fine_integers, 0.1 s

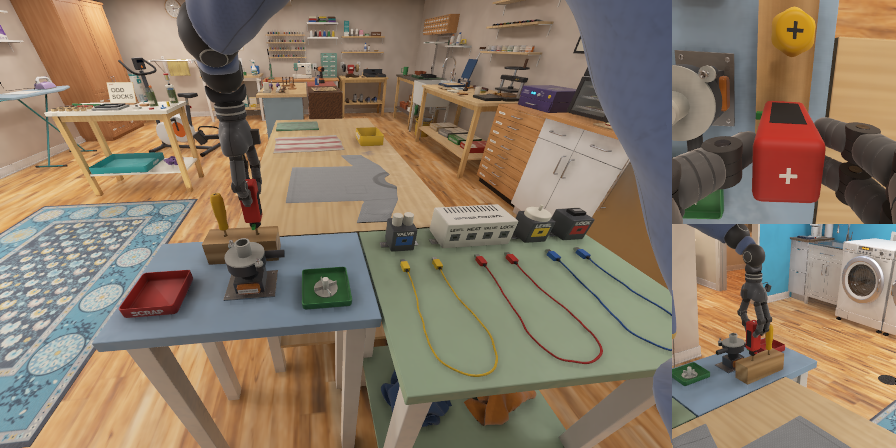R 747 182 197, 3 -1 -100, 100 5 3, 35, tips 0 -28 176, 15 30 178, -15 30 178. Base. Camera 144 -5 501, 83 -4 -56, -5 -100 0
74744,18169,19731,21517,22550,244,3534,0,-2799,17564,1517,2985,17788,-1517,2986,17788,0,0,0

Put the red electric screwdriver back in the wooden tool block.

74740,18125,19592,21505,22545,263,3631,0,-2965,17569,1517,3155,17794,-1517,3157,17795,0,-16,0
